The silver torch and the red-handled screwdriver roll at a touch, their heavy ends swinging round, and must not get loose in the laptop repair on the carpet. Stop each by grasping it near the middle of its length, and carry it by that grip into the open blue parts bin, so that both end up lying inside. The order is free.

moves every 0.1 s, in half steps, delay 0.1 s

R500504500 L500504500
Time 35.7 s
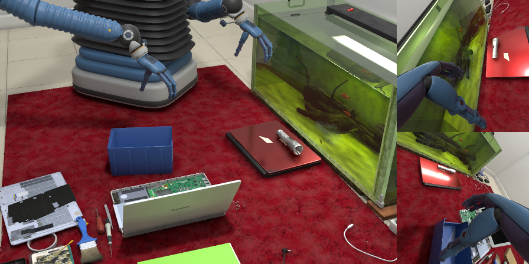C530 R457701675500600500589500454116t515473639i523611642m506611642r489611637e320608687 L553694748500600500411500546116t515527639i523389642m506389642r489388637e490676869

R499506493500504500500t500503501i500496500m500496500r500496500
R494510483500510500500t500506502i500493500m500493500r500493500
R488516472501516501500t500509502i500490500m500490500r500490500
R484520462501524501500t500510501i500490500m500490500r500490500
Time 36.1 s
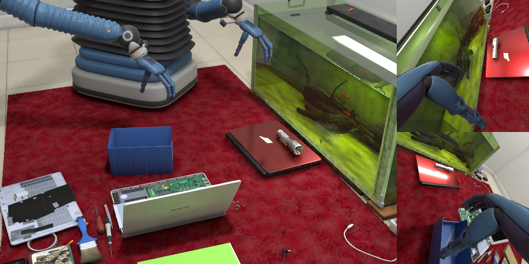C530 R455702672500600500585500448109t515479641i523603642m506604642r490604637e319611690 L553695748500600500411500546116t515527639i523389642m506389642r489388637e490676870

R481522451501530499500t500509503i500490500m500489500r500489500
R477526444501534499500t500509501i500490500m500489500r500489500
R475528439501536501500t500511500i500489500m500489500r500489500
R475528439501538501500t500512500i500489500m500489500r500490500e506544542
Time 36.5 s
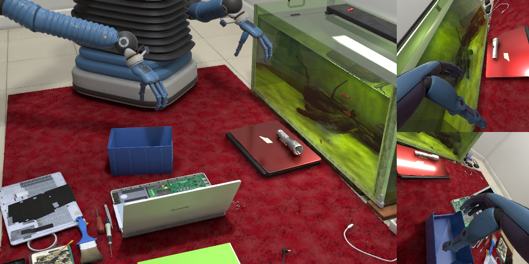C530 R451707661500600502570501429082t515492643i523590642m506590642r490590637e318619700 L553694748500600500411500546116t515527639i523389642m506389642r489388637e490676870

R477528438500538500500t500505500i500489500m500490500r500490500
R474530438500538500500t500504500i500489500m500489500r500489500
R475528437500538500500i500489500m500489500r500489500
R475528439501538501500t500506499i500489500m500489500r500489500
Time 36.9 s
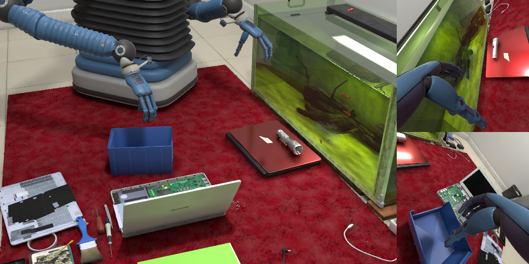C530 R445712647501600503548502412062t515498643i523575642m506576642r490576637e321630708 L553694748500600500411500546116t515527639i523389642m506389642r489388637e490676870

R475528439501538501500t500506501i500490500m500490500r500489500e526542528
R474528438500538500500t499507501i500490500m500490500r500489500e527540524
R474528438500538500500t500509501i500495500m500495500r500495500e531542522
R475530439500538500500t500511501i500495500m500495500r500495500e536542518
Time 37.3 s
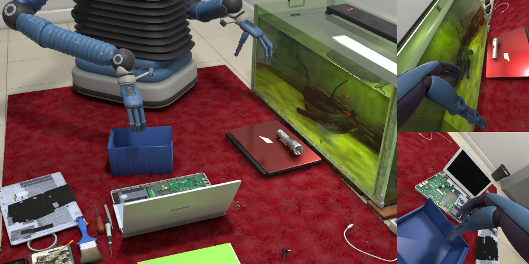C530 R440717634502600504521503402041t515507644i523563642m506563642r490563637e328639713 L553695748500600500411500546116t515527639i523389642m506389642r489388637e490676870

R475528439500538500500t500511501i500496500m500496500r500496500e538540515
R474526438500538500500t500511500m500496500e543538511
R475528439500538500500t500503500i500499500m500499500e544536507
R477528438500538500500t500510501i499493498m500496499e547534501
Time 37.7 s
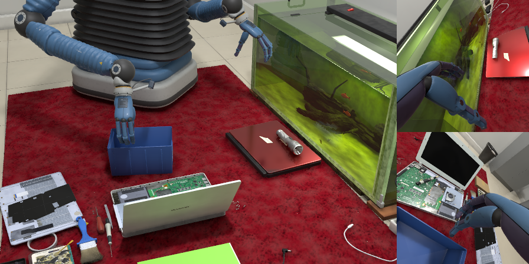C530 R435722621504600504492504400025t515519644i523559642m506559642r490560637e337647716 L553694748500600500411500546116t515527639i523389642m506389642r489388637e490676870

R475530439500538500500t500501500i500499500m500499500e549532498
R474528438500538500500t500504499e549530495
R474528438500538500500t500507499i500498499m500499499e551526491
R475530439500538500500t501520500i499491497m500496498e552524487
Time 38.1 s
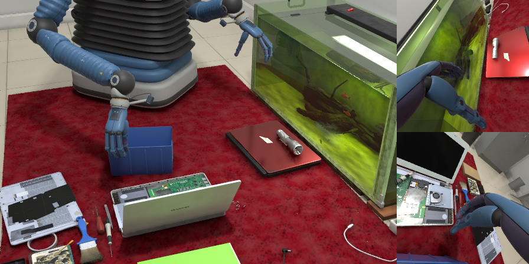C530 R429728608506600503464505407017t515525644i523557642m506558642r490559637e348654715 L553695748500600500411500546116t515527639i523389642m506389642r489388637e490676870

R475528439500538500500t500499500i500502500m500501500e554520482
R474528441500538500500
R475528439500538500500
R474528438500538500500
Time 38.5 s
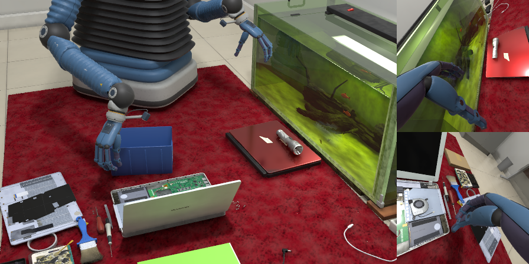C530 R424733595507600502440506420018t515525644i523559642m506559642r490559637e361658710 L553694748500600500411500546116t515527639i523389642m506389642r489388637e490676870

R474530438500538500500
R475532439500538500500
R475532439500538500500
R475532439497538500500e559490451
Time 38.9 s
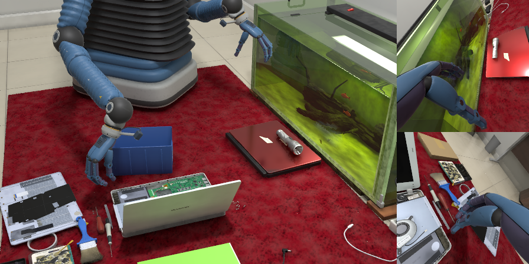C530 R418739582508600500420507441019t515524644i523559642m506559642r490559637e376659702 L553695748500600500411500546116t515527639i523389642m506389642r489388637e490676870

R477532444497536500500
R480532449500532500500
R483532458500528500500
R484530462499522501500
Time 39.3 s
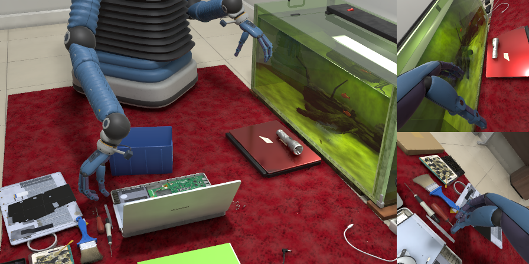C530 R414745571509600498408507462019t515524644i523559642m506559642r490559637e389656691 L553695748500600500411500546116t515527639i523389642m506389642r489388637e490676870

R488530472499516501500
R494530483500510500500
R497524492500506500500
R499514496
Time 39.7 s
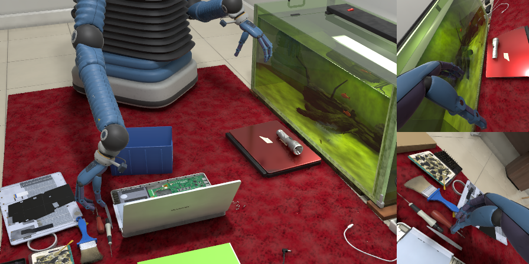C530 R412750567509600497405507470019t515524644i523559642m506559642r490559637e395653686 L553695748500600500411500546116t515527639i523389642m506389642r489388637e490676870

hold
hold
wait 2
R500508500
R500510500
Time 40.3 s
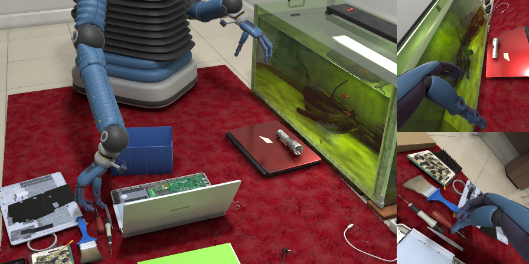C530 R412750566508600496405507470019t515524644i523559642m506559642r490559637e396653685 L553695748500600500411500546116t515527639i523389642m506389642r489388637e490676870

hold
hold
R500516500
R497528500
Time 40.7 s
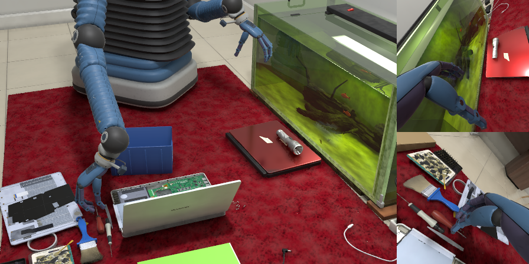C530 R412751566509600496405507470019t515524644i523559642m506559642r490559637e397652685 L553694748500600500411500546116t515527639i523389642m506389642r489388637e490676870

R496538501500498500500
R496544501
R499542501
R501536499
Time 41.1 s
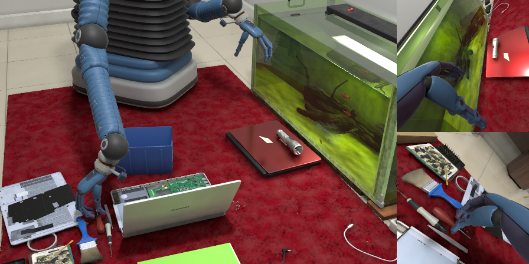C530 R412759567509600496405507469019t515524644i523559642m506559642r490559637e400651683 L553695748500600500411500546116t515527639i523389642m506389642r489388637e490676870

R499528499
R500520497
hold
R500508500
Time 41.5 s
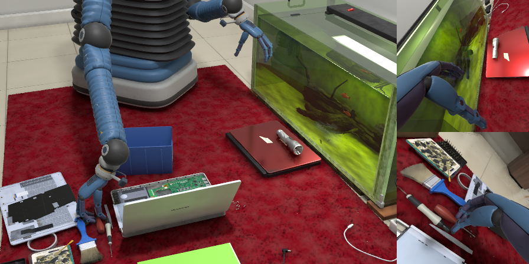C530 R412762567509600496405507469019t515524644i523559642m506558642r490559637e403650681 L553694748500600500411500546116t515527639i523389642m506389642r489388637e490676870

hold
Rt500504500i500498501m500497501r500496500
Rt500505500i500496501m500496501r500495500
Rt499500500i500495500m500501500r500495500
